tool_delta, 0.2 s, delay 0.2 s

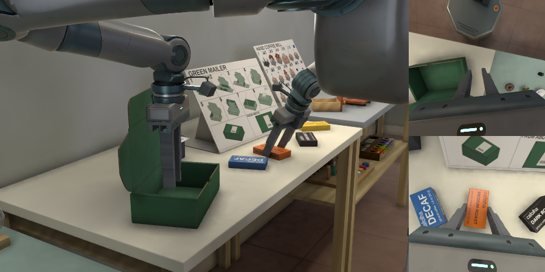R 217 479 1518, -31 88 35, 74 0 67, 60. L -72 362 957, 0 100 0, -24 0 -97, 30. Base. Camera 1278, 0 27 96, 100 2 0

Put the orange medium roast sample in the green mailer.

R503500494500500500497 L500500500500500500500 B500500500
